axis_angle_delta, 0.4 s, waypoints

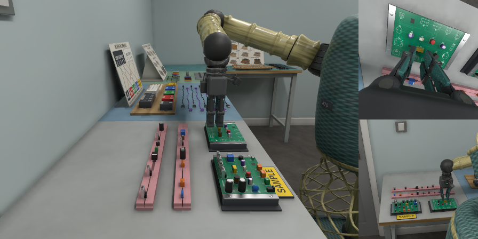R 576 8 61, 0 0 -100, 7 100 0, 21. Camera 729 772 327, -5 -95 -32, -100 5 -1

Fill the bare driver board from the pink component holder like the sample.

position: 5.8 3.7 1.3; rotation: -0.86 0.50 0.05 0.1
